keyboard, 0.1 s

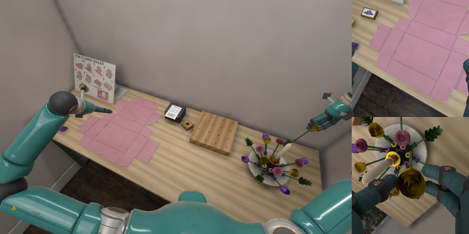R 594 573 418, -22 98 -1, 95 22 20, 29, tips 0 -24 145, 12 22 146, -12 22 146. L -380 514 485, -17 77 62, 97 23 -2, 126, tips 0 75 145, 12 -74 147, -12 -74 147. Base. Camera 898, -1 76 64, 100 2 0

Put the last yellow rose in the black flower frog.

R> d2 f21 s5 k2 e1 j3 x4
